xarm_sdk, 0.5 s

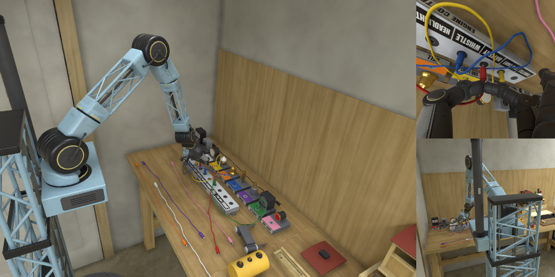R 726 234 89, 46 29 -84, -54 84 -1, 0, tips 0 -14 159, 30 108 169, 0 4 161, -30 109 169. Base. Camera 112 -981 973, 42 77 -47, 89 -46 5
arm.set_servo_cartesian([725.9, 234.5, 88.9, -179.6, 33.0, -147.1])
arm.set_gripper_position(0)
arm.move_thumb(0.0, -13.9, 159.2)
arm.move_index(30.3, 108.3, 168.9)
arm.move_middle(0.0, 4.2, 160.8)
arm.move_ring(-30.3, 109.5, 168.6)
base.move(0.0, 0.0, 0.0)

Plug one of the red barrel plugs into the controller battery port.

arm.set_servo_cartesian([730.1, 238.9, 86.8, -179.6, 33.0, -147.1])
arm.move_thumb(0.0, -3.4, 152.7)
arm.move_index(30.3, 101.4, 172.6)
arm.move_middle(0.0, -12.3, 149.8)
arm.move_ring(-30.3, 101.5, 172.9)
